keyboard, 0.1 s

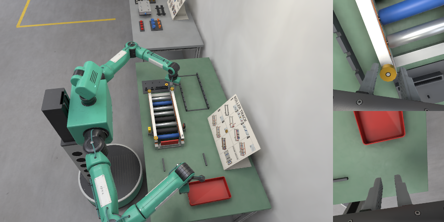R 112 1161 374, 0 100 0, 15 0 -99, 22. L 82 1247 1172, 0 100 0, -94 0 34, 36. Base. Camera 1350, 2 80 61, 100 -3 0

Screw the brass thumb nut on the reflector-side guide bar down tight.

L> q12
